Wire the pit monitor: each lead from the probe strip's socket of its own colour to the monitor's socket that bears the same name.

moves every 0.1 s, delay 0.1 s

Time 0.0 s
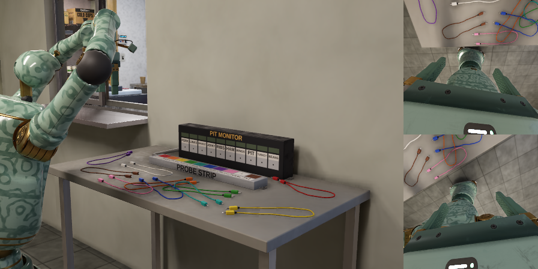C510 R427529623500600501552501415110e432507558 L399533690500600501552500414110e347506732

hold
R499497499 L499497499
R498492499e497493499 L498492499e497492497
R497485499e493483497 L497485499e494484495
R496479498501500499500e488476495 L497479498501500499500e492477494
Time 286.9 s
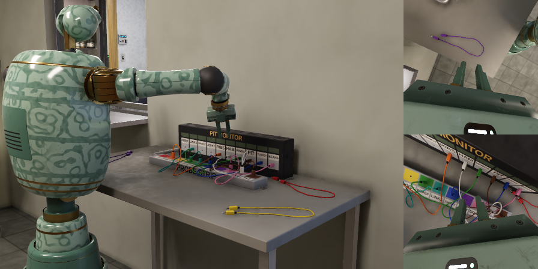C510 R527581700514595527599488490023e510519615 L377557773526595485448500414023e296522758

R500504461494482502500
R501503460495481503500
R501503460495481503500
R501503461495482503500
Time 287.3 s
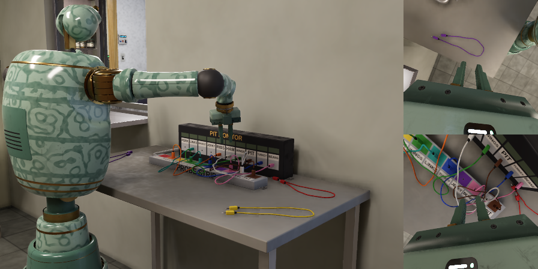C510 R528582683504597522598491518023e509521602 L377557773526595485448500414023e296522758

R501503461496482503500
R501503461497482503500
R500504461497481504500
R500504461497481504500
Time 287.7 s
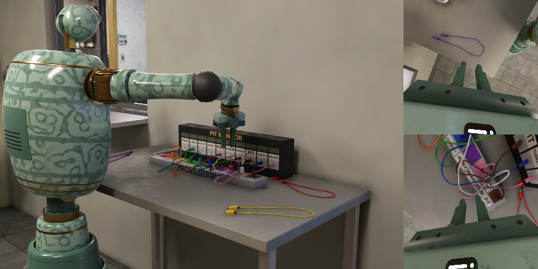C510 R528584664494599516588498548023e506523588 L377557773526595485448500414023e296522758

R501504462498482504500
R501504461498482504500
R501505461498481504500
R501504461499481505500
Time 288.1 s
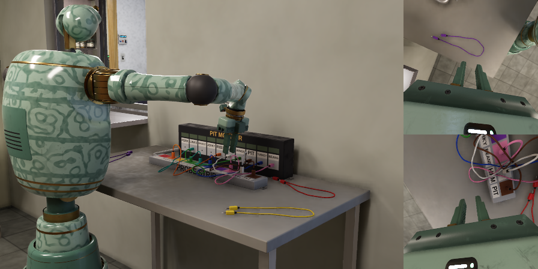C510 R529586650486598511574503567023e503524581 L377557773526595485448500414023e296522758

R501504461500482505500
R501504462500482505500
R501504462500482505500
R501504461501482506500
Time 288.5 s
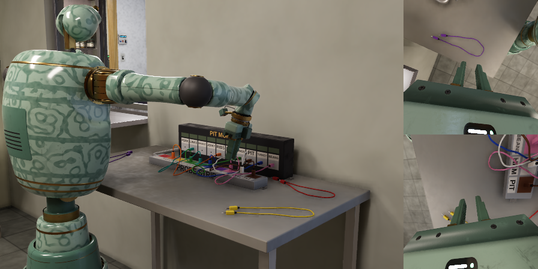C510 R529588633477597506552508585023e499525573 L377557773526595485448500414023e296522758

R501505461501482506500
R501506462501482506500
R501507464502482506500
R501511467503482507500
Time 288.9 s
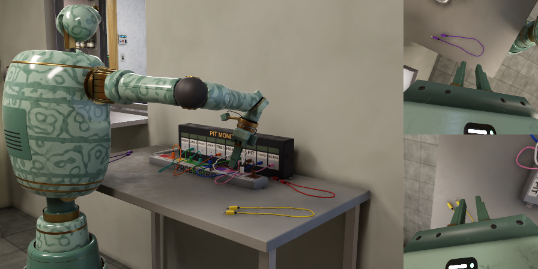C510 R529590617467594500527509596023e496525568 L377557773526595485448500414023e296522758

R501516471503482507500
R500523475503483507500
R500527479503483507500
R500528483504484506500
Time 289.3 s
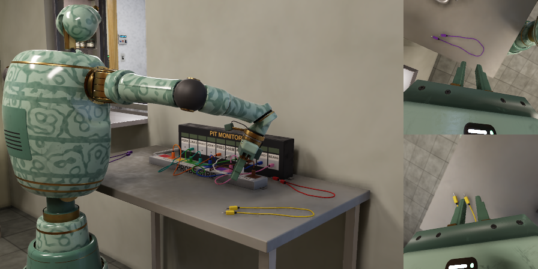C510 R529599605458591495501506600023e496526567 L377557773526595485448500414023e296522758

R500525487504487505500
R499519490503490504500
R500512493502494503500e504500507
R500506497501497501500
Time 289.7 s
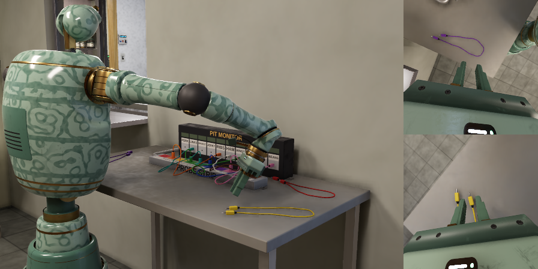C510 R529609599452587491482500598023e499529572 L377557773526595485448500414023e296522758

hold
hold
hold
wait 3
R499506499500499500500
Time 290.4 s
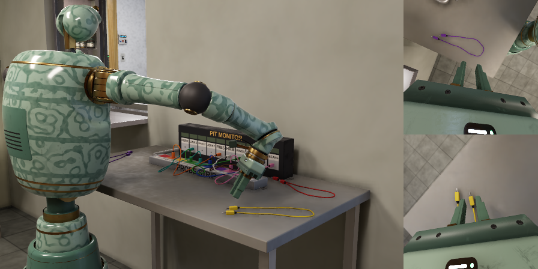C510 R530609599452587491481500598023e499529573 L377557773526595485448500414023e296522758

R499513499
R499517499499499500500
R499518499
R499516499
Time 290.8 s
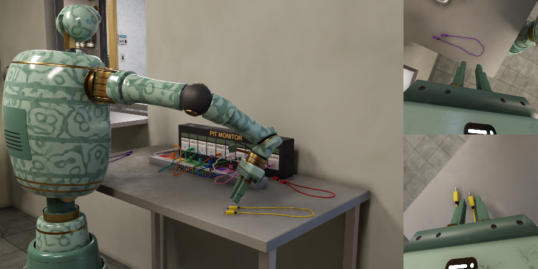C510 R529614599452587490480500598023e500531574 L377557773526595485448500414023e296522758

R500513500
R500508500
R500504500
R500502499500500500500
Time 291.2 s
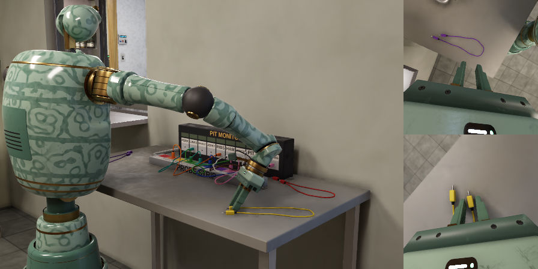C510 R529619599452587490480500598023e501533577 L377557773526595485448500414023e296522758

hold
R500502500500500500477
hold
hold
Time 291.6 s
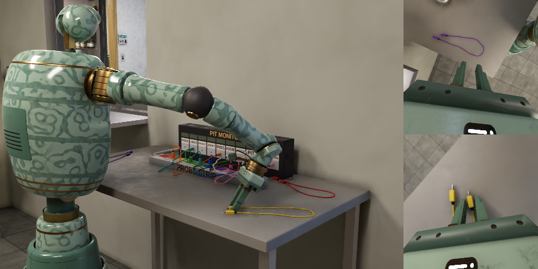C510 R529619599452587490480500598011e501533577 L377557773526595485448500414023e296522758

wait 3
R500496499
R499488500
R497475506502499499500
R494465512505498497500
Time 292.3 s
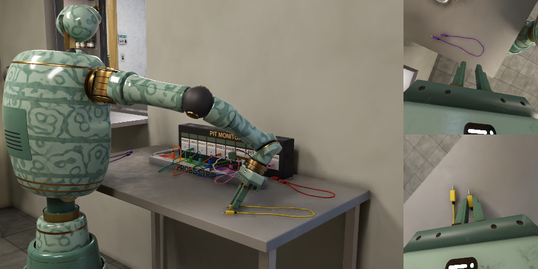C510 R529616599452587490479500598011e500531574 L377557773526595485448500414023e296522758

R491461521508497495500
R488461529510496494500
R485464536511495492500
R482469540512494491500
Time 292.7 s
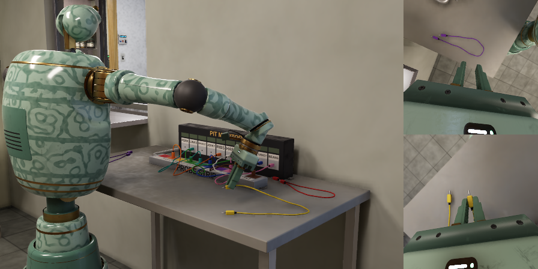C510 R526602607459591497475492596012e495527567 L377557773526595485448500414023e296522758

R480475544513494491500
R480482547513494491500
R479489549513495491500
R478493550512495491500
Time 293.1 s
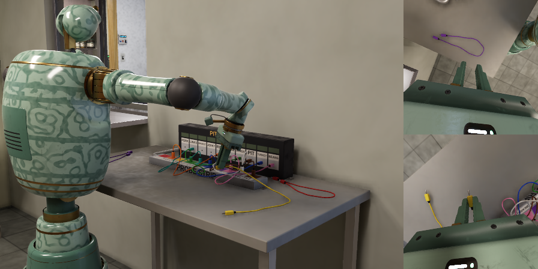C510 R517590628474596512463479591011e492525562 L377557773526595485448500414023e296522758

R478495550512494490500
R478496550512494489500
R477496551511494489500
R477496551511494489500
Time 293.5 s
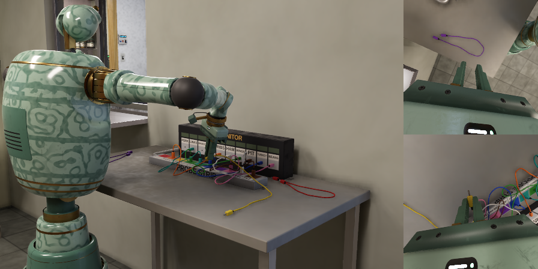C510 R508588649488596526452471583011e496525567 L377557773526595485448500414023e296522758

R478496550511495489500e516499525
R478495550510495489500e517500529
R478495550510494488500e518500535
R478496550510494488500e517503539
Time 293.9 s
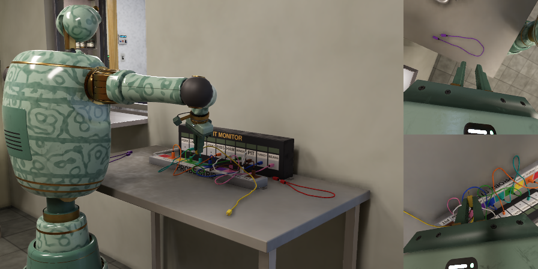C510 R500587668499593537442469575011e501525576 L377557773526595485448500414023e296523758

R478495550510495487500
R478495550509495487500
R478495550509495487500
R478495550509495487500
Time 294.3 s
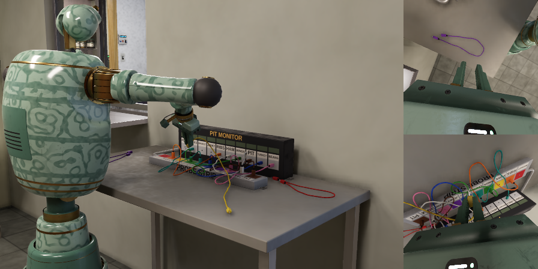C510 R491585690513586550431472566011e508527595 L377557773526595485448500414023e296522758

R478494550509495487500
R478495550509496487500
R479497551509496486500
R481501550508496485500e489512557
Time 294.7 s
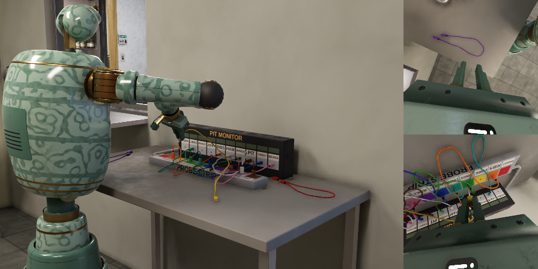C510 R482582711524576561422478558011e510531618 L377557773526595485448500414023e296522758

R489510546508496484500
R498519540509496483500
R507528530508496485500
R511533520506497488500
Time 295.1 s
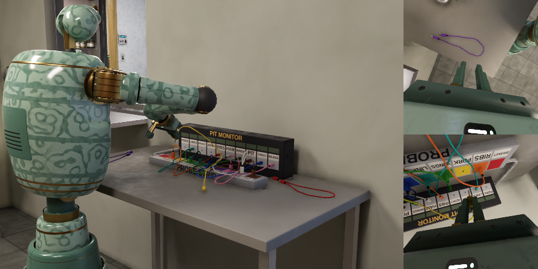C510 R477586731536561570415491552011e504539638 L377557773526595485448500414023e296522758

R511531512504498491500
R508526507503499494500
R504521503
R502517501501500498500
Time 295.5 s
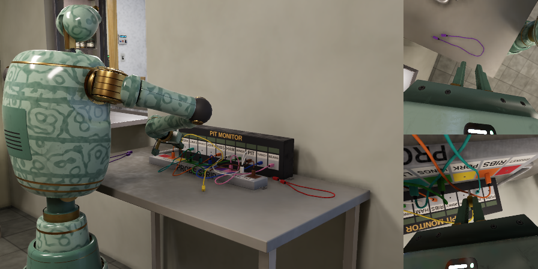C510 R482598737542551575413499549011e501548641 L377557773526595485448500414023e296522758

R501510500
hold
hold
hold
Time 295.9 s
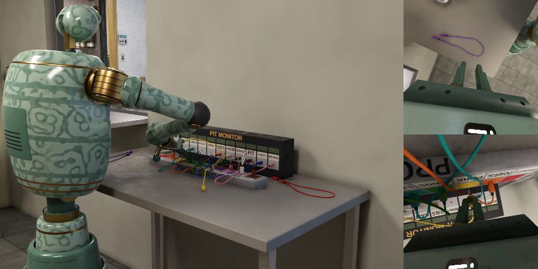C510 R482603737543549576413500549011e500551641 L377557773526595485448500414023e296522758

hold
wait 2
R499493500
R499485500
R499475500e505484501
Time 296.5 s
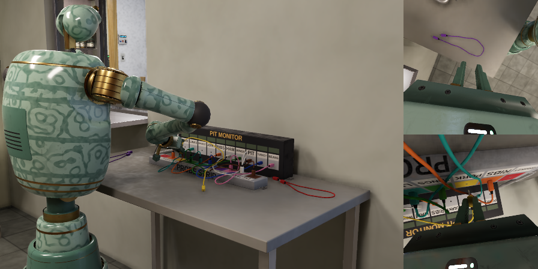C510 R482601737543549576413500549011e500550641 L377557773526595485448500414023e296522758

R500469500
R507472502
R514482503
R514503502
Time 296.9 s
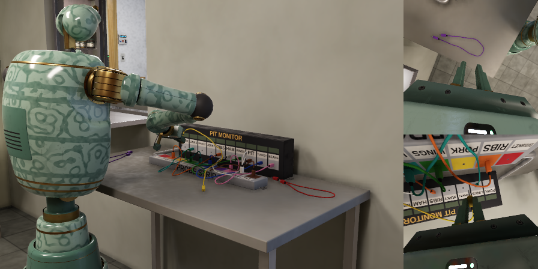C510 R484590738543549576413500549011e502543641 L377557773526595485448500414023e296522758

R509522501
R501531499
R493529498
R488520497
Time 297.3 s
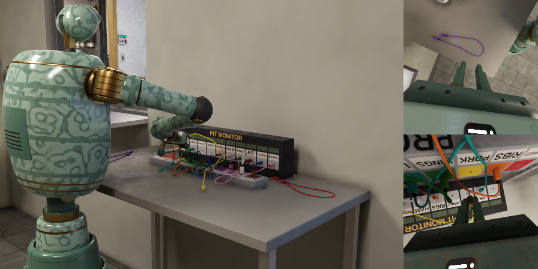C510 R486599738543549576413500549011e502546640 L377557773526595485448500414023e296522758

R487509497
R491503498
hold
hold
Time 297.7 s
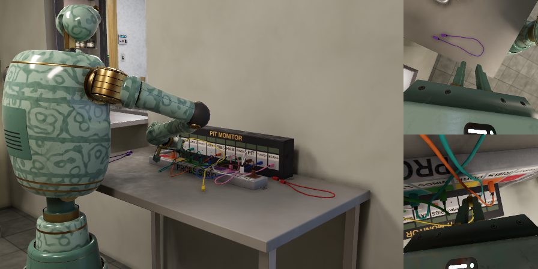C510 R482603738543549576413500549011e500551641 L377557773526595485448500414023e296522758

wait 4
R500502499
R500504499
R500505500500500501500
R500505500
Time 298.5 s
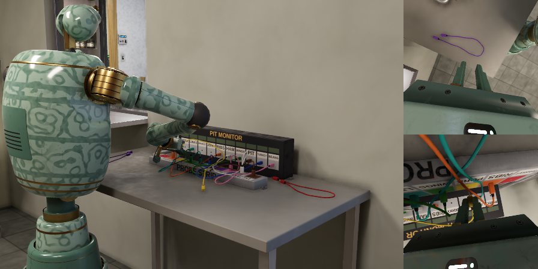C510 R482604737543549576413500549011e499551641 L377557773526595485448500414023e296522758

R500505499
R500505499
R500505500
R500506500
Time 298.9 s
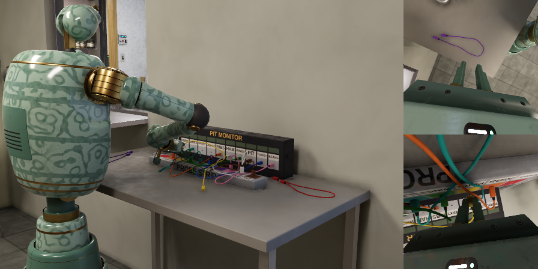C510 R483606737542549576413499549011e499552641 L377557773526595485448500414023e296522758

hold
hold
hold
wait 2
R500501500
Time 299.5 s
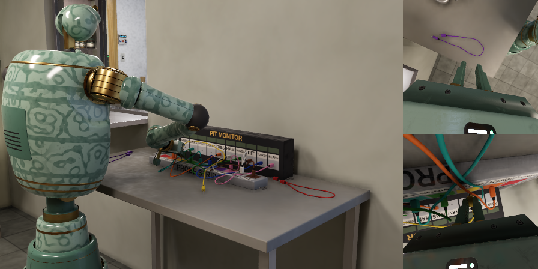C510 R482606737543548576413500549011e499553641 L377557773526595485448500414023e296522758

R500496500499500500500
R500495500
R501496501500500500500
R501500501
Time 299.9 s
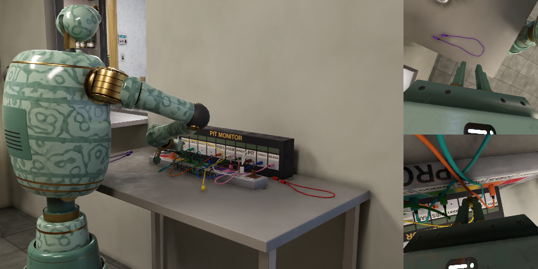C510 R483605738543549576413500549011e499552641 L377557773526595485448500414023e296522758

R500503501
R500505500
R500505499
R499505499
